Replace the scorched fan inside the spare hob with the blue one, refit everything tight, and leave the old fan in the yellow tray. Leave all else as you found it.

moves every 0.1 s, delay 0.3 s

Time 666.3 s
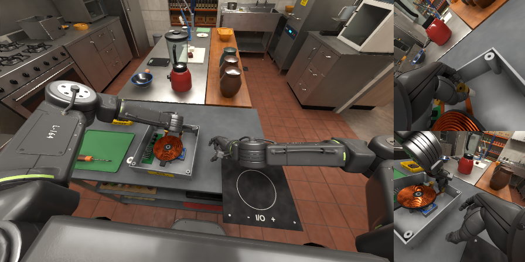C552 R516619317457590498495500600040t512503605i513575605m505536562r492534556l483533550e609566280 L479642361500600500501500400017t513476604i519446605m505446605r492465548l482465543e423555313 E506551

L500500499500546499500e498490500
Re500501500 L500500498500542499500e509483505
L500499500501535499500e507491504
L501499501501530499500
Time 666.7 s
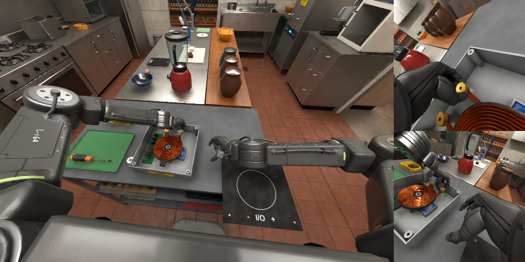C552 R516619317457590498495500600040t512503605i513575605m505536562r492534556l483533550e609566280 L479642361499600499447499415017t513475604i520446605m506445605r492465547l482465543e414555310 E506552

L501499500501528499500
L500499499501531500500
L500499499500538500500
L500499499500545499500
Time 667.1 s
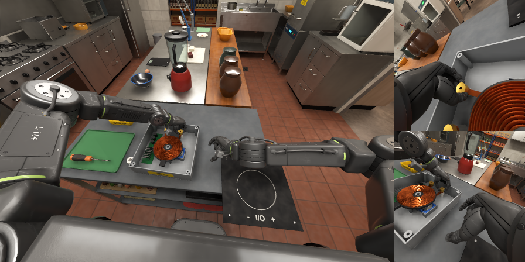C552 R516619317457590498495500600040t512503605i513575605m505536562r492534556l483533550e609566280 L478642361499600500419499442017t513476604i520447605m506446605r492464547l482465543e414552310 E506551

L500498499500548499500
L500498499500547498500
L500499499500542498500
L500499498500533499500
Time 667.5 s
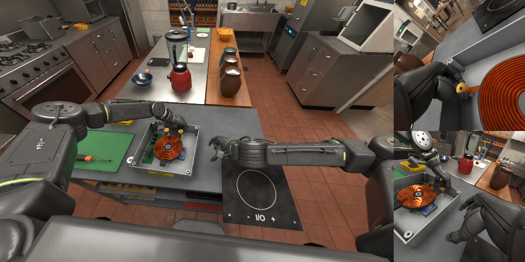C552 R516619317457590498495500600040t512503605i513575605m505536562r492534556l483533550e609566280 L478642362499600500402499479017t514476604i520446605m506446605r492464547l482465543e412564308 E506551

L501499498500521500500t499479493
Lt499487496i499505498m499507497
Lt500498500i500501500m500501500
Lt500501500i500499500m500499500
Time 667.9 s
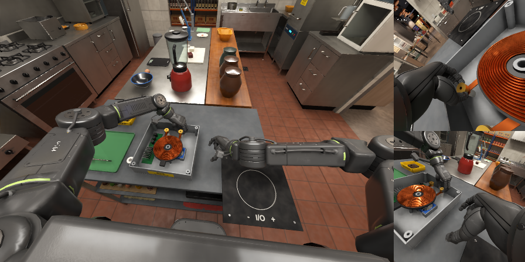C552 R516619317457590498495500600040t512503605i513575605m505536562r492534556l483533550e609566280 L478642361501600500403501522017t514476604i520446605m506446605r492464547l482465543e420572310 E506552

Lt500501500i500498500m501498500
L500499499t500501500i500498500m500498500
Lt500502500i500497500m500497500
Lt500507500i500493501m500492500r500500501l500501502
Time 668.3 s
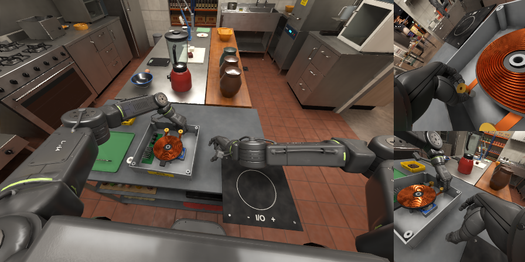C552 R516619317457590498495500600040t512503605i513575605m505536562r492534556l483533550e609566280 L479642361500600500404500528020t514478604i520445605m506445605r492464547l482465543e423572310 E506552

Lt499507500m500493500r500501503
Lt499505500i500495500r500503504l501502505
Lr500502505l500501502
Lr500500504l501502503
Li500499500r500500503l501501502
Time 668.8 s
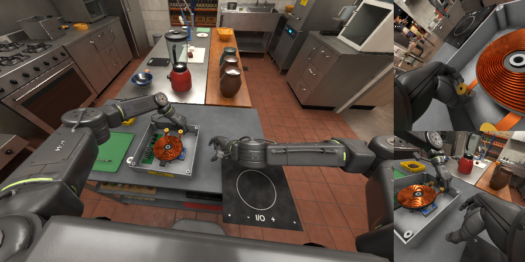C552 R516619317457590498495500600040t512503605i513575605m505536562r492534556l483533550e609566280 L479642361500600500404500528032t514484604i520439606m506438605r492464548l481465544e423572310 E506552

L500497498500496500500
L500492498500486500500r500500502e486492497
L499486499500472500500l500500501e473484492
L499483499500455500500e464475489
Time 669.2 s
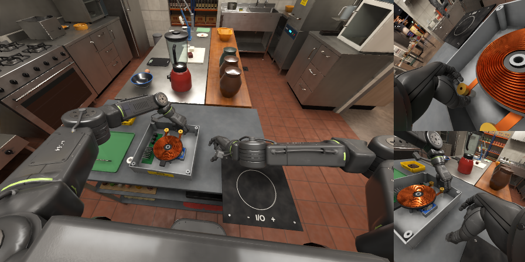C552 R516619317457590498495500600040t512503605i513575605m505536562r492534556l483533550e609566280 L479642361500600500404500528036t513486604i520437605m506437605r492466553l482468548e423572310 E506552

L499483499500446500500l500500501e466467490
L500486498500448499500
L501489497501454498500
L502492497500458498500
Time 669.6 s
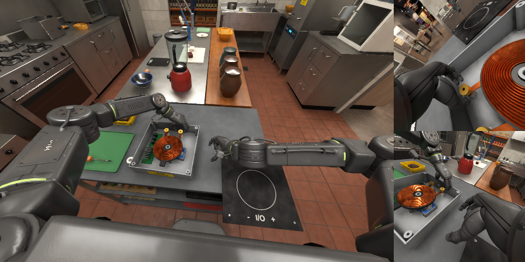C552 R516619317456590498495500600040t512503605i513575605m505536562r492534556l483533550e609566280 L478639362499600500400499503036t513486604i520437605m506437605r492466555l482468549e416568308 E506552

Re499500500 L502495497500460498500e501474502
Re499500500 L502497497499459498500e496500497
L501498498500457498500
L500498500501451499500
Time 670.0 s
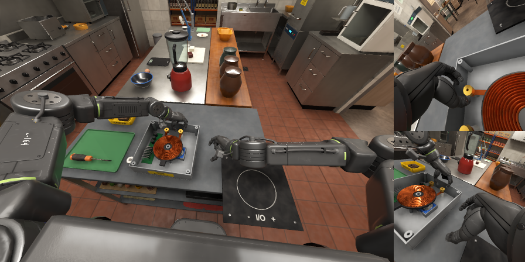C552 R516619317457590498495500600040t512503605i513575605m505536562r492534556l483533550e609566280 L478635362498600500413498450036t513486604i520437605m506437605r492466555l482468550e410555308 E506552

L500497502502443500500
L500497502503435500500e521523509
L500497502503431500500e532514515
L501499501502429500500e547502522
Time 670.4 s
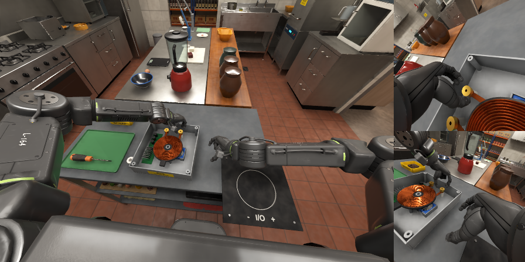C552 R516619317457590498495500600040t512503605i513575605m505536562r492534556l483533550e609567280 L478635361499600498444498417036t513486604i520437605m506437605r492466555l482468550e408557307 E506551

L501502500501428501500e559489525
L501506499501428501500e573476526
L500510499501429502500e583469522
L499512500501434503500e583476515
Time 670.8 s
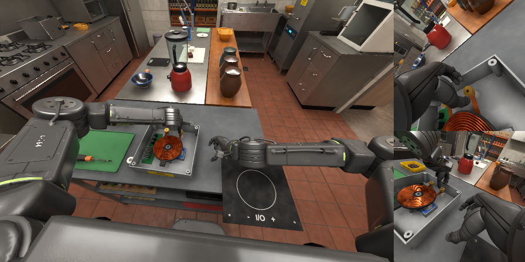C552 R516619317457590498495500600040t512503605i513575605m505536562r492534556l483533550e609567280 L478635361501600499513498401036t513486604i520437605m506437605r492466555l482468550e416562310 E506551

L498513501501443503500e571489507
L499511500501458502500e552499502
L500506500501475501500e532503500
L500503499501488500500e517503500
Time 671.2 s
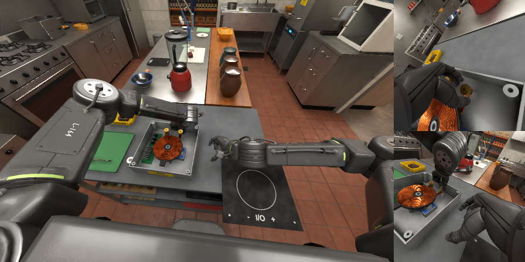C552 R516619317457590498495500600040t512503605i513575605m505536562r492534556l483533550e609567280 L478639361501600499579498438036t513486604i520437605m506437605r492466555l482468550e439554317 E506551

L499500499
hold
hold
hold
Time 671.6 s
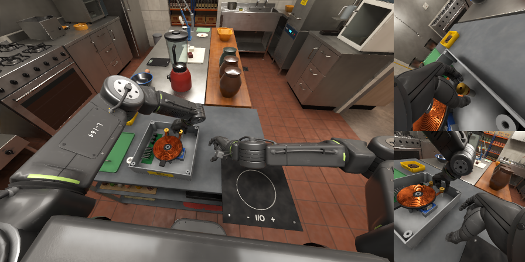C552 R516619317456590498495500600040t512503605i513575605m505536562r492534556l483533550e609567280 L478642362500600500596500471036t513486604i520437605m506437605r492466555l482468550e452554318 E506551

Lt500495500i500505500m500505500
Lt500489500i500510500m500511500
Lt500496500i500501500m500502500
Lt500490498i499504499m499505498r500500499l500499499
Lt500498500i500503500m500504500r500500501l500500501
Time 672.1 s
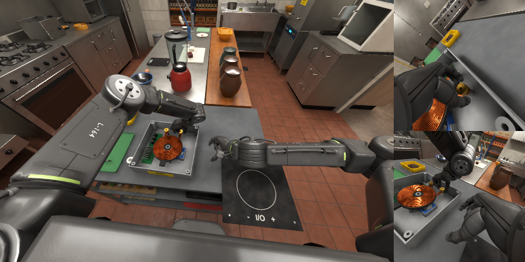C552 R516619317456590498495500600040t512503605i513575605m505536562r492534556l483533550e609567280 L478641362500600500596500472035t513485604i520437605m506437605r492466555l482468550e452553318 E506552

Lt500499500i500504500m500505500l500500501
Lt500502501i500503501m500499501r500500501
Lt500495499i500501500m500502499
Lt501486496i499505498m499506497r500500498l500500498
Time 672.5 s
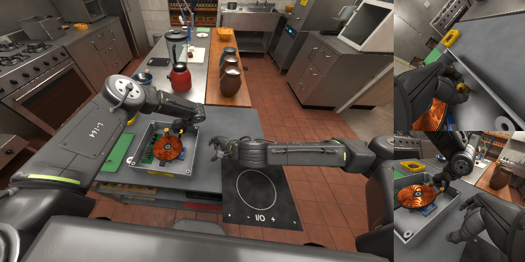C552 R516619317456590498495500600040t512503605i513575605m505536562r492534556l483533550e609567280 L478642362500600500596500472021t513477604i520444605m505444605r492466555l482467549e452553318 E506552

Lt501480493i499507497m499509496l501500498
L499499499500503500500t501485495i499506498m500507497r500500497
L499499499500511500500t500485496m500508498l501500498
L499499499500521500500t500486496i499506498r500500498
L499499499500531500500r500500498l500500498
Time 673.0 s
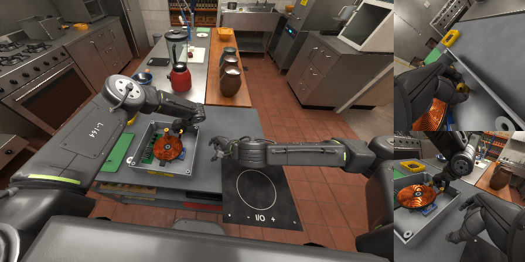C552 R516619317456590498495500600040t512503605i513575605m505536562r492534556l483533550e609567280 L478642362500600500596500472018t513476604i520446605m505445605r492466554l482468549e452554318 E506552

L499499499500539500500m500508497r500500498l500500498e475491500
L499499499500545500500
L499499498500549500500t500483494i499507498r500500498l500500498e459498497
L499499498500552499500t501480493i499508498m500509496r500500498e449507494
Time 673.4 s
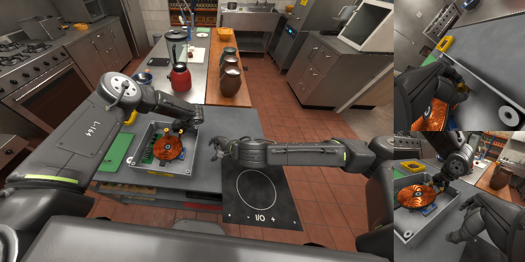C552 R516619317456590498495500600040t512503605i513575605m505536562r492534556l483533550e609567280 L478642362500600500589500455017t513476604i520446605m505446605r492466552l483467547e450551318 E506552

Re500501500 L499499498500552499500t501478492m500510495r500500498l500499498e441518489
L499499499500553499500i499509497r500499498e440524485
L499499499500552500500
L499499499501552500500t500480493m499511496l500499499e456509484
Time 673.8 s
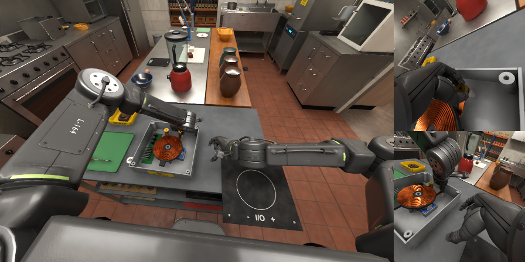C552 R516619317456590498495500600040t512503605i513575605m505536562r492534556l483533550e609567280 L478642362499600500555500416017t513476604i520446605m505446605r492466550l482467545e438550317 E506551

Re499496502 L499499499501552500500e464505486
L499499499501553499500r499499499e469503486
L499499500500551499500e482498492
L499500500500548499500e491493496
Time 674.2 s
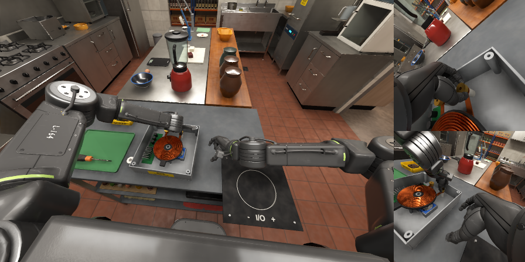C552 R516619317457590498495500600040t512503605i513575605m505536562r492534556l483533550e609567280 L479642361499600499500499400017t514476604i520447605m506446605r492465548l482466543e421555313 E506551

Re500498501 L500500499499544499500e505484503
Re500497501 L500499500500538499500e512482506
L500499501501532499500
L500498501502528499500
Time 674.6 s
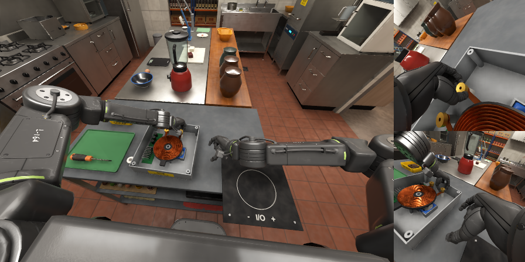C552 R516619317457590498495500600040t512503605i513575605m505536562r492534556l483533550e609566280 L479642361499600500447499415016t514475604i520446605m505446606r491465547l482466543e414555310 E506552

L500499501501528499500e486540490
L500499501500534499500
L499499500499542499500
L499498500499547499500t498479492r500499499l500499500
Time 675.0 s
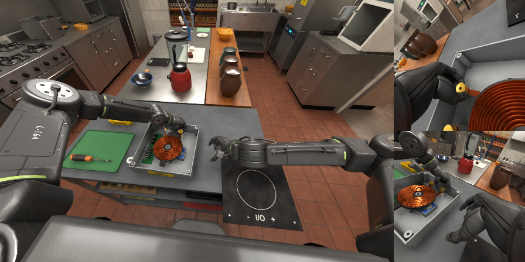C552 R516619317456590498495500600040t512503605i513575605m505536562r492534556l483533550e609565280 L478642361499600500418499442016t514475604i520446605m505446605r491465547l482466543e414553310 E506551

L500498500499549498500
L500498499499544498500
L500498499500537498500
L500498499500525498500
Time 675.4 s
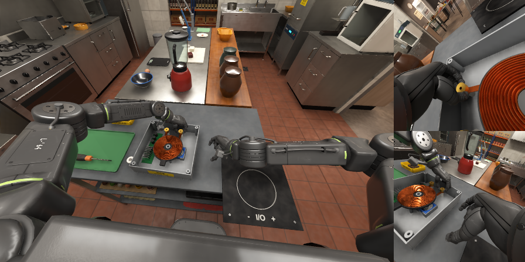C552 R516619318457590498495500600040t512503605i513575605m505536562r492534556l483533550e609565281 L478641362498600500402498481017t515476604i520446605m505446605r491464547l482466543e413566308 E506552

Lt497483494i499507498m500509496e516500506
Lt499494499i499503500m500503499
Lt500501500i500499500m500499500
Li500499500
